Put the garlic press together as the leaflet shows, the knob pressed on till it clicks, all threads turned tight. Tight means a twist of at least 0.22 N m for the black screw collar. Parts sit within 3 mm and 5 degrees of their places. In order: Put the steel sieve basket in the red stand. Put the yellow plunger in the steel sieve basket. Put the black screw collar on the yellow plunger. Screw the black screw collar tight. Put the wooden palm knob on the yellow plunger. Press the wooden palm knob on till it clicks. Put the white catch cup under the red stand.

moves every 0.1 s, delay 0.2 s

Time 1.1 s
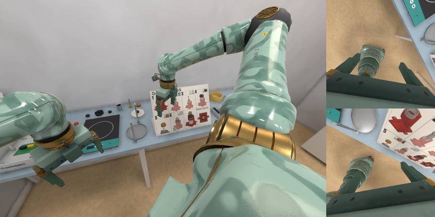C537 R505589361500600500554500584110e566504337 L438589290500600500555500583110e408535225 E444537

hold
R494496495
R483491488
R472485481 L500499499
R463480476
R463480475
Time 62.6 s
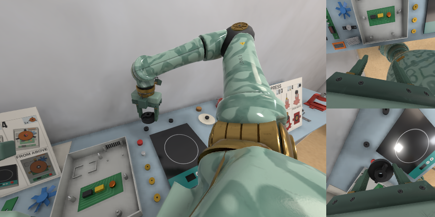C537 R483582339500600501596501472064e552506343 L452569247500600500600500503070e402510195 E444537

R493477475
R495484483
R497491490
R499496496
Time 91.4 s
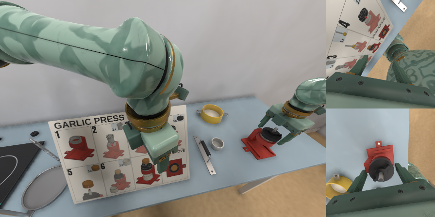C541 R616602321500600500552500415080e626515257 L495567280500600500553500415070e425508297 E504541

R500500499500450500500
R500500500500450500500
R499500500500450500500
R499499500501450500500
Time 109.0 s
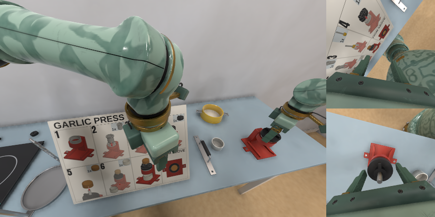C541 R616603320501600500420500440082e616503264 L495567280500600500553500415060e425507297 E504541

R500495500 L497498501500499500500
R500485499 L490492509500496500500
R499475499500498500500 L481485519501492499500
R499472499500487500500 L472479527501488499500
R499474499500475500500 L467476532501485499500
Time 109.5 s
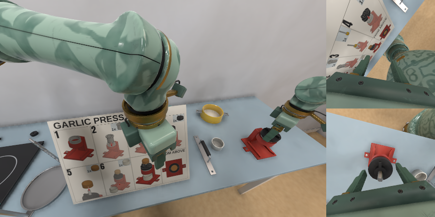C541 R616599320500600500421500439082e616500261 L492564283500600500556500417060e418506295 E504541

R500479500500466500500 L465477534502483499500
R501483500499462500500 L462480535502483499500
R501485499500461500500 L460484535502483499500
R500485499500461499500 L459488535502483500500
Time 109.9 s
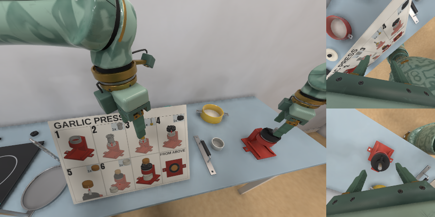C541 R616588321500600500458500409082e620500256 L475554299503600503576500435060e402505286 E504541

R499484499500460499500 L457493535502483500500
R500484500500460500500 L456499535502483500500
R500485500500461500500 L456504534502483500500
R500486499500465500500 L456509533503483500500
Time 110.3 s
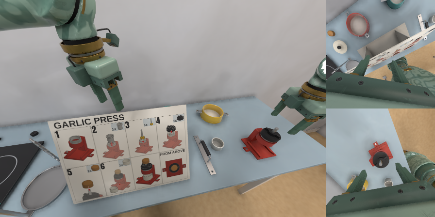C541 R616582321500600501511501401082e624503252 L459550312504600505589499454060e391508279 E504541

R500487499499478500500 L455515530503483501500
R500489499499491500500 L456520528502483501500
L457523528502483500500
L457525527503483501500
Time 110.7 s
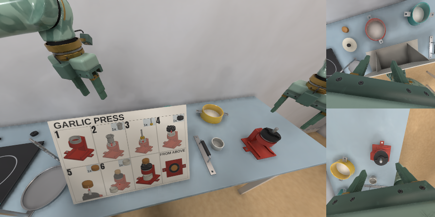C541 R616575320500600500552500415082e625504250 L437556328502600509598499481060e384515275 E504541

L458527525503483501500
R500499500 L459529524503483501500
L460531524503483501500
L461533523503483501500
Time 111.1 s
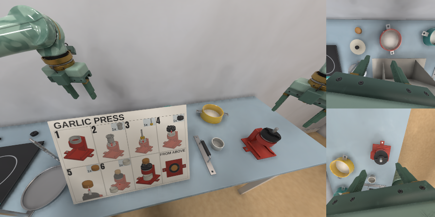C541 R616575320500600500552500415082e625504250 L421566338500599512600499503060e379523273 E504541

R500500499 L463536521503483501500
L465539518503484501500
L467541516503484502500
L469543515503483502500
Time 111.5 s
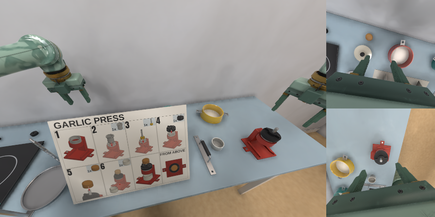C541 R616575320500600500552500414082e625504250 L403583349496599515595499532060e378531273 E504541

L471545514503483502500
L474545512503484502500
L482542508502487501500
L490536504502490501500
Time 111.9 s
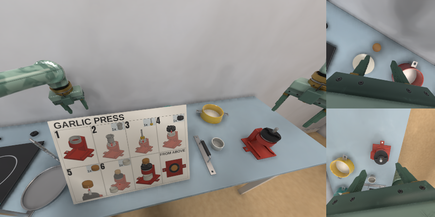C541 R616575320500600500552500414082e625504250 L391600354490598516585500552060e380538277 E504541

L496526501
L499515500
L501506500
hold
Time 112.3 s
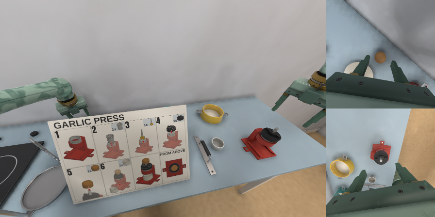C541 R616575320500600500552500414082e625504250 L387615356487598516579500562060e381543278 E504541

hold
hold
hold
L499509500
L498519501
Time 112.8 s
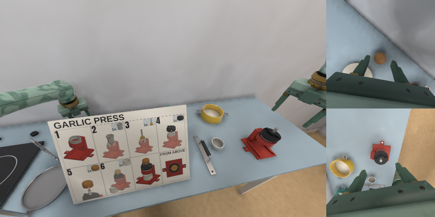C541 R616575320500600500552500414082e625504250 L387615356487598516579500562060e381543278 E504541

L499520501
L500516500
L500509499
hold
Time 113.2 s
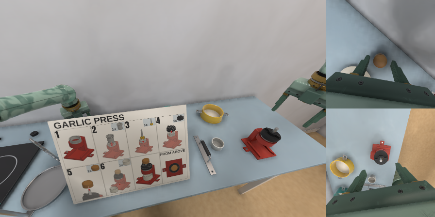C541 R616575320500600500552500414082e625504250 L386623357487598516579500562060e383547280 E504541

hold
L500499500500500500466
hold
hold
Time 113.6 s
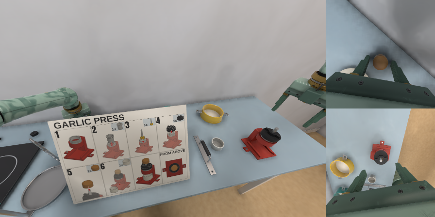C541 R616575320500600500552500414082e625504250 L386624357487598516579500562039e383547280 E504541

hold
L500497500
L501486499
L503472498
L511460496
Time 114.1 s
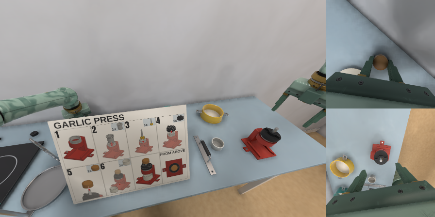C541 R616575320500600500552500414082e625504250 L387621357487598516579500562039e382546279 E504541

L519454492e494477493
Re502503499 L525453490
L527453489
L528454489499499500500
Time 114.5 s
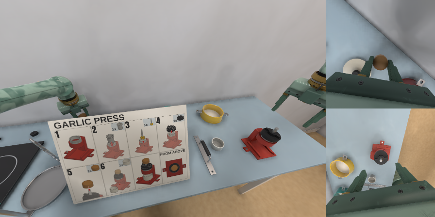C541 R616575321500600500552500414082e625504250 L393605354487598517579500562039e380537277 E504541

L528454489
L529454489
L529455489
L525460490
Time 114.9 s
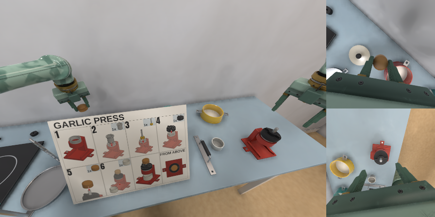C541 R616575320500600500552500414082e625505250 L406582349487598517578500562039e380529276 E504541

L520466492500500500500
L514477494
L508487496
L504494498
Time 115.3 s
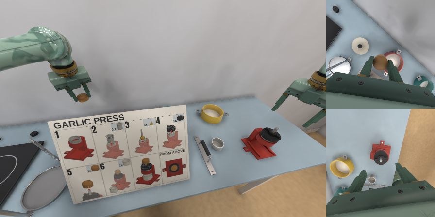C541 R616575320500600500552500414082e625505250 L415569346487598517578500562039e383522277 E504541

hold
hold
hold
B500496498
B500488495
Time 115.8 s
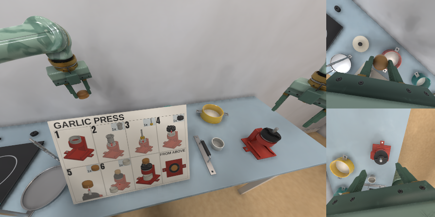C541 R616575320500600500552500414082e625505250 L416567345487598516578500562039e383521277 E504541

B500480492
B499473489
B499466486
B499460483
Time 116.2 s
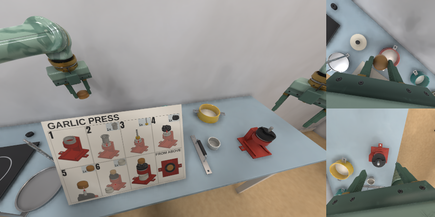C541 R616575320500600500552500414082e627505249 L416567345487598516578500562039e385521277 E504541

B499454480
B499449478
B498445477
B498443476
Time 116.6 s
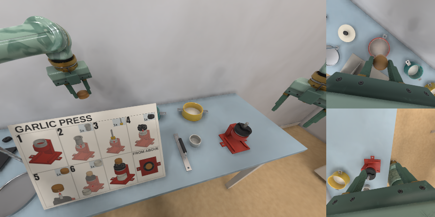C541 R616575320500600500552500414082e625505250 L416567345487598516578500562039e383521277 E504541

B498442476
B498442476
B498443476
B499445477
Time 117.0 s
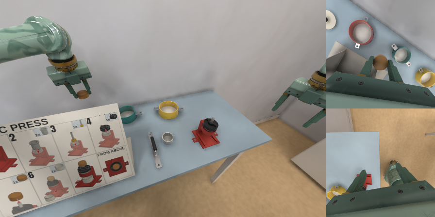C541 R616575320500600500552500414082e629505249 L416567345487598516578500562039e387521278 E504541

B499448478
B499453480
B499459482
B499465485
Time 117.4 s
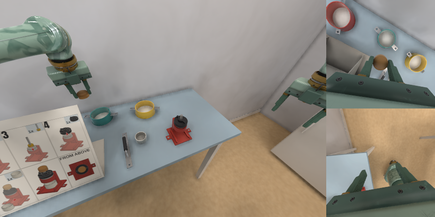C541 R616575320499600500552500414082e627505249 L416567345487598516578500562039e386521277 E504541

B499472488
L499500500 B499479492
B500487495
hold
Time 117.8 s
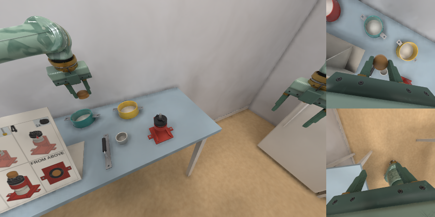C541 R615575320499600500552500414082e626505250 L416566345486598516578500562039e384521277 E504541

hold
hold
hold
hold
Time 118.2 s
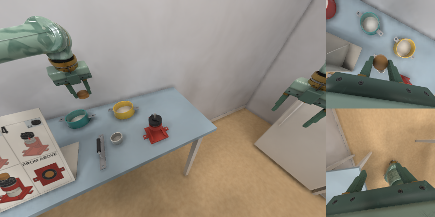C541 R616575320500600500552500414082e625505250 L416567345487598516578500562039e383521277 E504541

hold
hold
L513501499500506500500
L529503500500512500500
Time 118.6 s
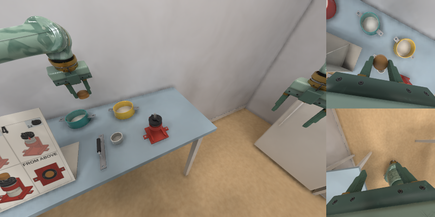C541 R616575320500600500552500414082e625505250 L416567345487598516578500562039e383521277 E504541

L541505500500519500500
L549506500500525499500
L552506499500527499500
L553506499500527499500
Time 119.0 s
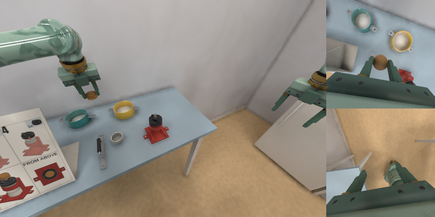C541 R616575320500600500552500414082e625505250 L430568345490598519590501543039e388521283 E504541

L554507499500528499500
L553507499500528499500
L552506499500527499500
L553506499500527499500
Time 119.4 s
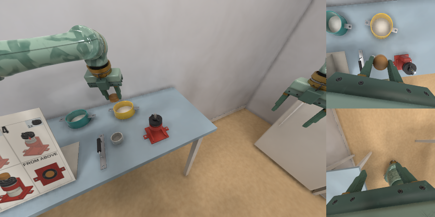C541 R616575320500600500552500414082e625505250 L456572345500598521600500497039e398524291 E504541

L553506499500527499500
L552507498500527500500
L550507498501526499500
L545508498501524499500
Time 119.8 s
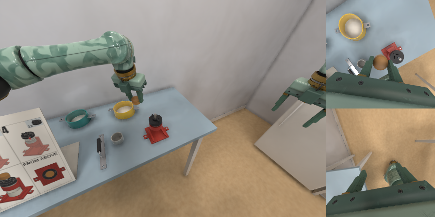C541 R616575320500600500552500414082e625505250 L480575345508598518590500456039e413527300 E504541

L531513499500519499500
L518517499500512500500
L507516500500506500500
L501511499
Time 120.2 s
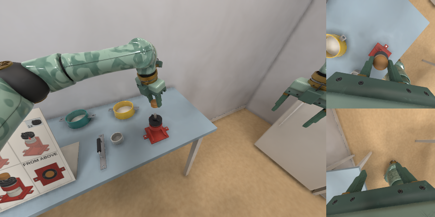C541 R616575320500600500552500414082e625505250 L494580345514598515575500434039e423533304 E504541

L499505499
hold
hold
hold
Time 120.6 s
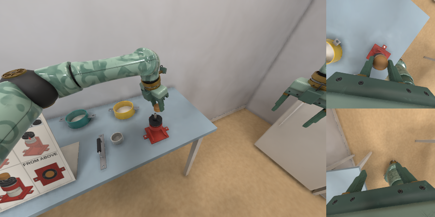C541 R616575320500600500552500414082e625505250 L495584345514598515573500431039e423536304 E504541

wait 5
L495499494
L490500489501500500500
L491502490
L495504494
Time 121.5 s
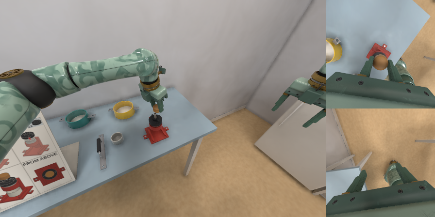C541 R616575320500600500552500414082e625505250 L493584343514598516573500431039e420535303 E504541

L498505497
L499505499
L499506499
L500507499
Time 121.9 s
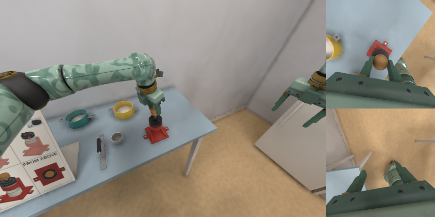C541 R616575320500600500552500414082e625505250 L491587341514598515573500431039e418537303 E504541

L500506500
L500505500
hold
hold
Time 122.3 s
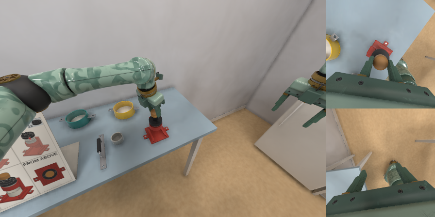C541 R616575320500600500552500414082e625505250 L491589341514598515573500431039e418538303 E504541

hold
L500499499500500500515
hold
hold
hold
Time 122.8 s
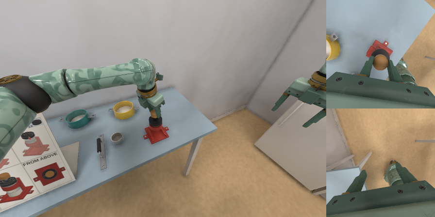C541 R616575320500600500552500414082e625505250 L491589341514598515573500431054e418538303 E504541

hold
L500499500
L500495500497500502500
L500490499492500507500
L500487499490500510500
L500488499491500509500
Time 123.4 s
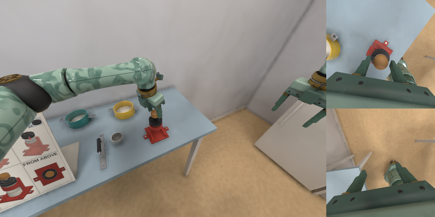C541 R616575320500600500552500414082e625505250 L491588341512599512573500431054e422536304 E504541

L499492499494500506500
L499496499
hold
hold
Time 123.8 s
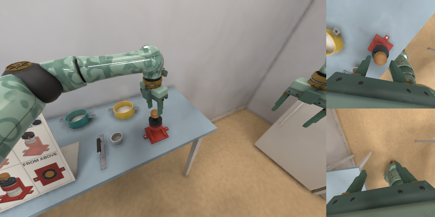C541 R616575320500600500552500414082e625505250 L491584341500600500573500431054e429531305 E504541

hold
hold
L500500500500500500460
hold
hold
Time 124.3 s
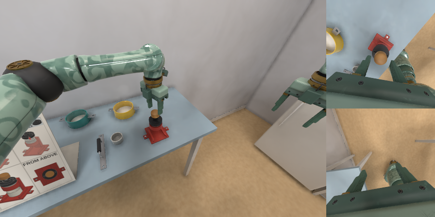C541 R616575320500600500552500414082e625505250 L491584341500600500573500431018e429531305 E504541

L499499499
L499500499
L500503499
L500505500
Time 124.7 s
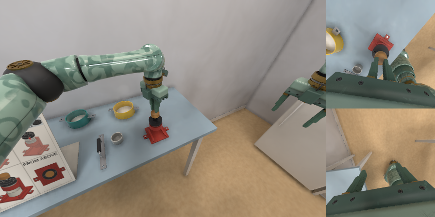C541 R616575320500600500552500414082e625505250 L491584341500600500573500431014e428531305 E504541

L500506500
L500506499
L499509499
L499510500
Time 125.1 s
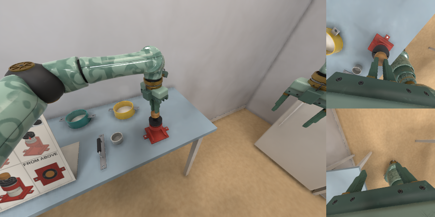C541 R616575321500600500552500414082e625505251 L491585341500600501573500431014e429532305 E504541

L500511500
hold
hold
hold
L499497500499500500540
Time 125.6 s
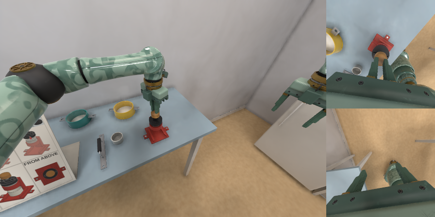C541 R616575321500600500552500414082e625505251 L491585341500600501573500431014e429532305 E504541

L498483500500499499540
L494470499503498497540
L488469496504498496522
L478484493505498496500
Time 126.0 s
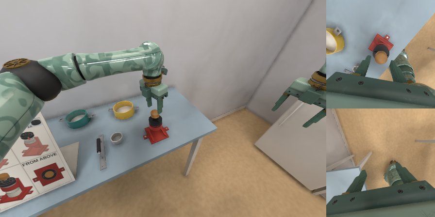C541 R616575320500600500552500414082e625505250 L490579341502600502574500432071e426528304 E504541

L470502493505497496500
L464518492505497495500
L461527490506497494500
L459530489507496494500
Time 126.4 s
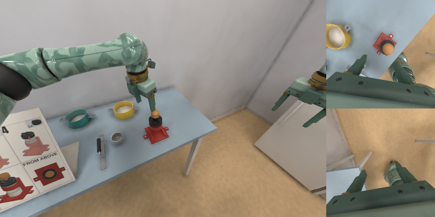C541 R616575320500600500552500414082e625505250 L476580337510599512577500436076e409530299 E504541

L459531490507496494500
L460532490507496494500
L460532490507496495500
L460531490507497495500
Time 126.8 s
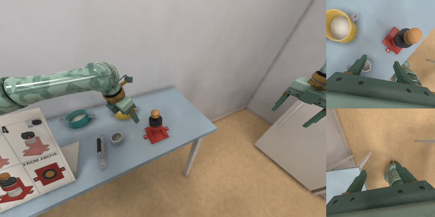C541 R616575320500600500552500414082e625505250 L458594333518595524580500441076e388542285 E504541

L463530490507497495500
L473530493506497496500
L485528496504498497500
L493522498502499499500
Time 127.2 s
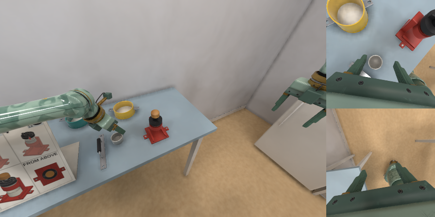C541 R616575321500600500552500414082e625505250 L445608330523591534583500444076e375549269 E504541

L498513499
L500506500
hold
hold
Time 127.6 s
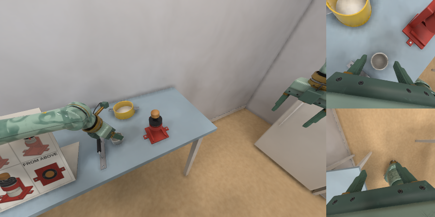C541 R616575320500600500552500414082e625505250 L444613329523591535583500445076e374552267 E504541

hold
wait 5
L500509500
L500519500
L500521499
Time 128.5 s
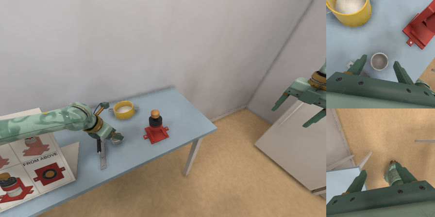C541 R616575320500600500552500414082e625505250 L444616329523591535583500445076e374552267 E504541

L500517499
L500509499
hold
hold
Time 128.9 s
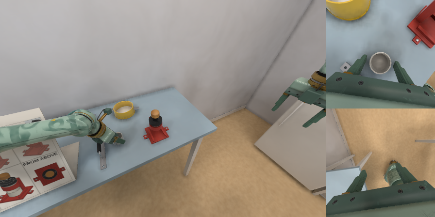C541 R616575320500600500552500414082e625505250 L444622329523591535583500445076e375555267 E504541

L499499500500500500474
hold
hold
hold
L500497499
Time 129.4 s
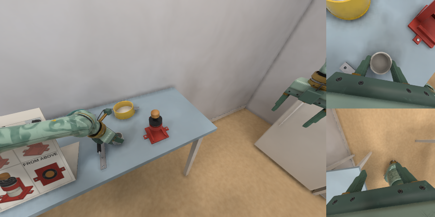C541 R616575320500600500552500414082e625505250 L444622329523591535583500445055e375555267 E504541

L500486500500498500500
L501472500500495500500
L504458500500490500500
L508450500500485500500
